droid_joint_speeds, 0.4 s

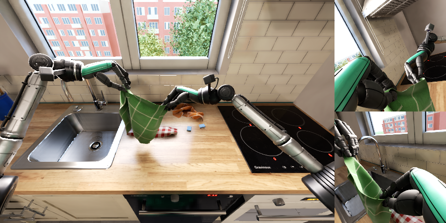R joints 43 37 -41 101 89 -48 21, 492 4 430, -22 76 -61, 89 42 20, 0, tips 17 45 125, 28 51 126, 4 46 125, -13 47 122, -27 49 110. L joints 38 39 -10 98 103 -73 -29, 492 145 517, 7 -63 -78, -44 68 -59, 0, tips 12 -38 125, 17 -50 125, 3 -49 126, -12 -47 122, -28 -48 109. Torso joints 423. Base. Head 0 39. Camera 88 0 733, 77 0 -63, 0 -100 0

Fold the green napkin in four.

[0.07, 0.18, -0.06, 0.41, -0.73, 0.10, 0.65, 1.00, 0.000, 0.000, 0.000, 0.000, 0.000, 0.000, 0.000, 0.000, 0.000, 0.000, 0.000, 0.000, 0.000, 0.000, 0.000, -0.16, 0.09, 0.02, 0.03, -0.07, 0.08, 0.31, 1.00, 0.000, 0.000, 0.000, 0.000, 0.000, 0.000, 0.000, 0.000, 0.000, 0.000, 0.000, 0.000, 0.000, 0.000, 0.000, 0.000, 0.000, 0.000, 0.000, 0.00, 0.00]
